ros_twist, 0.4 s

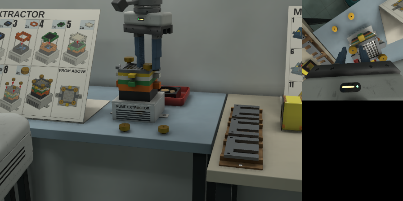R 377 -336 946, 0 0 -100, 57 82 0, 36. Base. Camera -553 -398 1141, 95 6 -30, 6 -100 -1

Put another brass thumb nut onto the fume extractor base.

twist: {linear: {x: -0.035, y: 0.023, z: 0.050}, angular: {x: 0.00, y: 0.00, z: 1.23}}
gripper: {position: 0.036}
cmd_vel: {linear: {x: 0.000, y: 0.000}, angular: {z: 0.000}}
